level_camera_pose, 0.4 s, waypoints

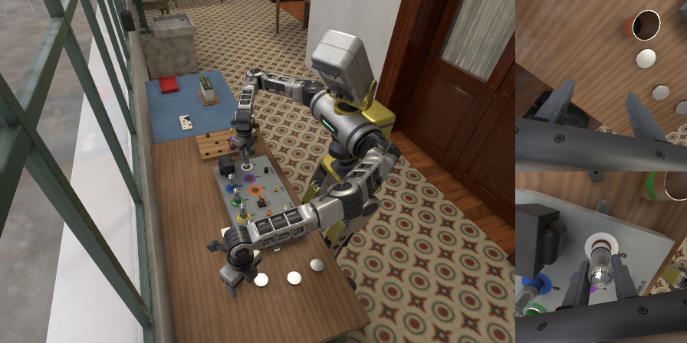R -70 892 1054, 0 100 0, 65 0 76, 27. L -57 827 415, 0 100 0, 66 0 75, 68. Base. Camera 1020, -1 69 73, 100 2 0
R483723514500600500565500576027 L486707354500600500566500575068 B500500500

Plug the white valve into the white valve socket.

R483727514500600500565500576000
